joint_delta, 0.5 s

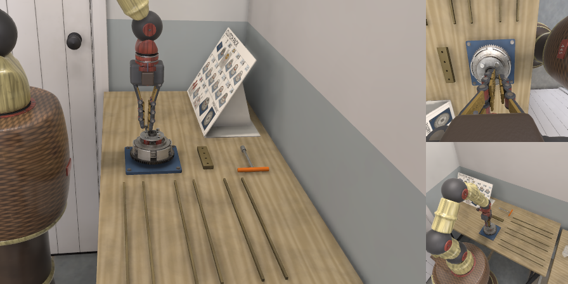R joints -11 -11 55 105 0 31 95, 415 75 944, -1 0 -100, -99 -10 1, 8. Torso joints 276. Base. Camera 469 -1273 1544, 10 89 -44, 100 -8 6

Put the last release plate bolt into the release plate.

R500506505497500491499492 B500500500
